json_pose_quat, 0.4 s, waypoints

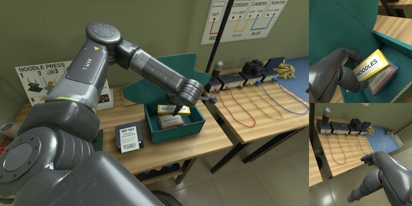R 518 -155 346, 0 0 -100, 100 0 0, 96, tips 15 -12 123, 21 106 124, 4 106 125, -13 107 122, -28 104 102. L 431 219 132, -11 14 -98, -81 -59 1, 44, tips 15 -17 124, 24 -76 125, 6 -77 125, -10 -43 56, -22 -42 50. Base. Head 37 46. Camera 59 49 595, 54 42 -73, 61 -79 0
{"right": {"position": [0.518, -0.155, 0.346], "rotation": [0.001, -0.707, -0.707, 0.002], "gripper": 0.096, "thumb": [0.015, -0.012, 0.123], "index": [0.021, 0.106, 0.124], "middle": [0.004, 0.106, 0.125], "ring": [-0.013, 0.107, 0.122], "little": [-0.028, 0.104, 0.102]}, "left": {"position": [0.431, 0.219, 0.132], "rotation": [0.037, -0.888, 0.451, 0.081], "gripper": 0.044, "thumb": [0.015, -0.017, 0.124], "index": [0.024, -0.076, 0.125], "middle": [0.006, -0.077, 0.125], "ring": [-0.010, -0.043, 0.056], "little": [-0.022, -0.042, 0.050]}, "base": [0.000, 0.000, 0.000], "head": [0.654, 0.806]}

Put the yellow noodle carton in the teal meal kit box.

{"right": {"position": [0.518, -0.155, 0.347], "rotation": [0.000, -0.707, -0.707, 0.001]}, "left": {"position": [0.434, 0.230, 0.066], "rotation": [0.030, -0.940, 0.330, 0.084], "gripper": 0.029, "thumb": [0.017, -0.046, 0.117], "index": [0.023, -0.060, 0.122], "middle": [0.006, -0.063, 0.121], "ring": [-0.010, -0.042, 0.056], "little": [-0.021, -0.041, 0.051]}, "base": [0.000, 0.000, 0.001], "head": [0.651, 0.806]}
